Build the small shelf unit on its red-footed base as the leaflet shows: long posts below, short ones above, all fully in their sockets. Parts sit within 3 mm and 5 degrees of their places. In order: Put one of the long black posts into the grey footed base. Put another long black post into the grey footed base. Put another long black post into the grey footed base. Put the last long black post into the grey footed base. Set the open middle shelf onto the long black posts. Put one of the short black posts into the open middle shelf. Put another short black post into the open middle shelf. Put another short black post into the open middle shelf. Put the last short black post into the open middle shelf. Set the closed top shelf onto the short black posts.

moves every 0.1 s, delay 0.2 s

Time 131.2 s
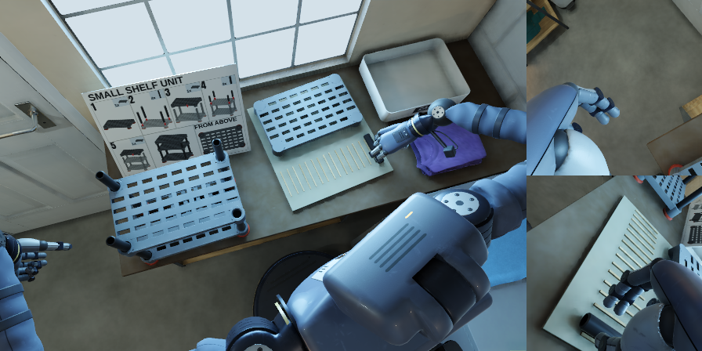C571 R594756358496599509407500462027t515526625i523568625m506568625r490540566l478539559e668665323 L382704275545588514584453526072t515497624i524410625m506410625r490460566l479461560e419665204

R500516500
R500513500
R500509500
R500505500
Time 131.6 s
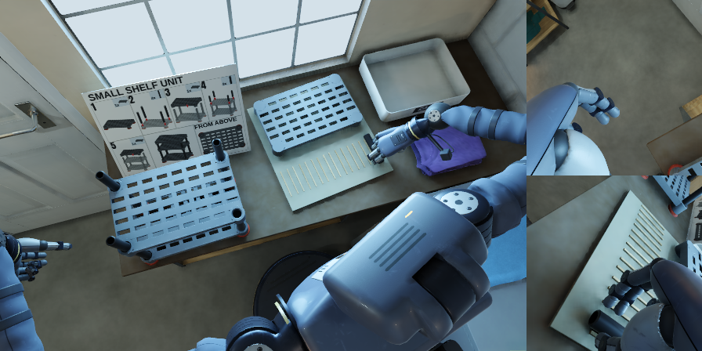C571 R594762358496599509408500462027t515526625i523568625m506568625r490540566l478539559e667668326 L382704275545588514584453526072t515497624i524410625m506410625r490460566l479461560e419665204

hold
hold
Rt500505500i500496500m500495500
Rt500506500
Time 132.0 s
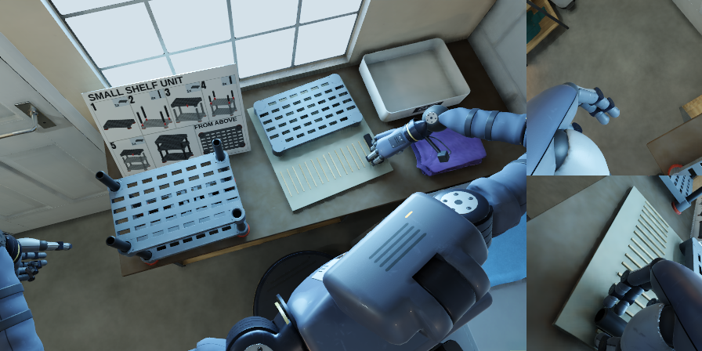C571 R594764358496599509407500462027t515526625i523568625m506568625r490540566l478539559e666669327 L382704275545588514584453526072t515497624i524410625m506410625r490460566l479461560e419665204

Rt500506500i500495500m500494500
Rt500500499i500495500m500494500
Rt500500499i500495500m500500499
Rt500507498i500499499m500498498
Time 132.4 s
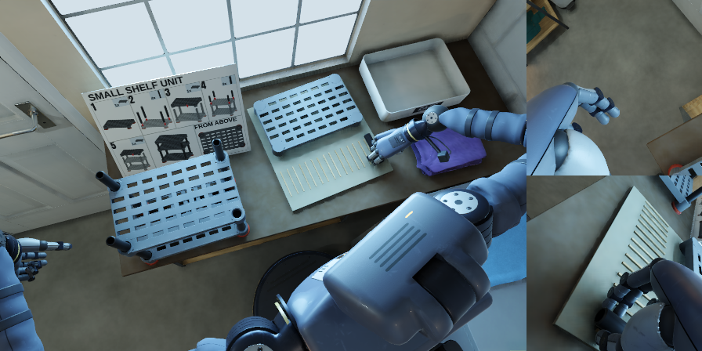C571 R594764358496599509407500462020t515529625i523564625m506563626r490540566l478539559e666669327 L382704275545588514584453526072t515497624i524410625m506410625r490460566l479461560e419665204

Rt501514497i500498499m500496498r500500498l500500498
R501500500t502518496i499496498m500493498r500500497l501500497
Ri499494498m499492497
Rt501514496i499493498r500500497l501501498
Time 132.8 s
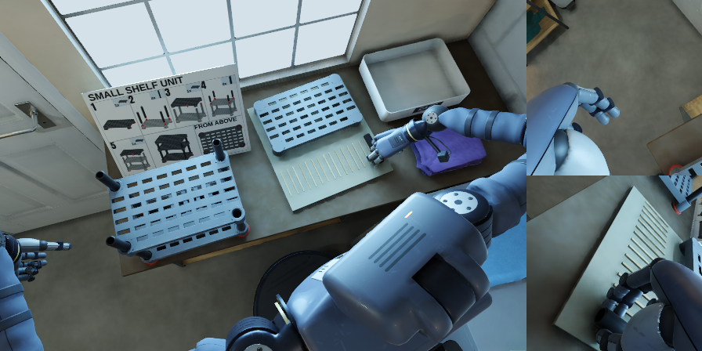C571 R594764358496599509407500462018t515531624i524563625m507563625r490540565l478540558e666669327 L382704275545588514584453526072t515497624i524410625m506410625r490460566l479461560e419665204

Rr500500497l501500498
Rl500500498
Rr500500497l500500498
R500499500
